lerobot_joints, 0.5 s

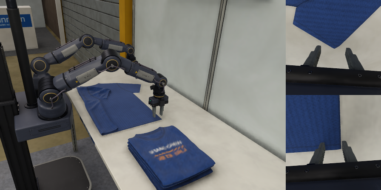R joints 8 60 -10 53 -12 63 82, 631 -334 32, 0 0 -100, 100 0 0, 40. L joints -8 68 -8 38 -15 63 9, 724 163 93, 22 0 -97, 0 100 0, 58. Torso joints 503. Base. Camera -25 -1305 733, 44 78 -44, 88 -48 3
{"right_j1.pos": 7.8, "right_j2.pos": 60.2, "right_j3.pos": -10.4, "right_j4.pos": 53.0, "right_j5.pos": -11.7, "right_j6.pos": 62.8, "right_j7.pos": 82.1, "right_grip.pos": 36, "left_j1.pos": -7.7, "left_j2.pos": 68.1, "left_j3.pos": -7.9, "left_j4.pos": 37.8, "left_j5.pos": -15.2, "left_j6.pos": 63.3, "left_j7.pos": 8.5, "left_grip.pos": 53, "t1.pos": 502.5, "forward.pos": 0.0, "left.pos": 0.0, "turn_left.pos": 0.0}

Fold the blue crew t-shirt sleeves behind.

{"right_j1.pos": 7.8, "right_j2.pos": 60.2, "right_j3.pos": -10.4, "right_j4.pos": 53.0, "right_j5.pos": -11.7, "right_j6.pos": 62.8, "right_j7.pos": 82.1, "right_grip.pos": 36, "left_j1.pos": -6.2, "left_j2.pos": 71.8, "left_j3.pos": -8.9, "left_j4.pos": 41.1, "left_j5.pos": -16.5, "left_j6.pos": 46.2, "left_j7.pos": 10.0, "left_grip.pos": 53, "t1.pos": 502.5, "forward.pos": 0.0, "left.pos": 0.0, "turn_left.pos": 0.0}
